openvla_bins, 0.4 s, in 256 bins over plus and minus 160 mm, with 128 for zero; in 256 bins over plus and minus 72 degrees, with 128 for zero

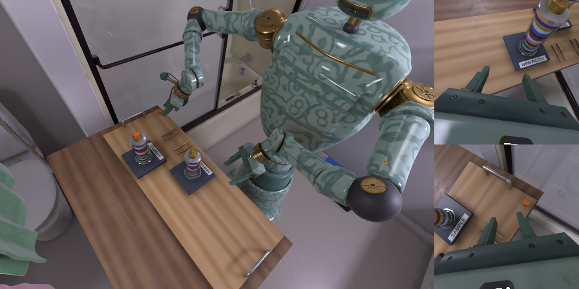R -224 -153 898, -64 44 63, 5 -80 60, 43. L 48 102 753, -73 53 44, -22 -79 58, 71. Base. Camera 1597, 11 -59 -80

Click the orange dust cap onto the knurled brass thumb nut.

96 112 175 128 118 135 100 128 128 128 128 128 128 165 128 128 128
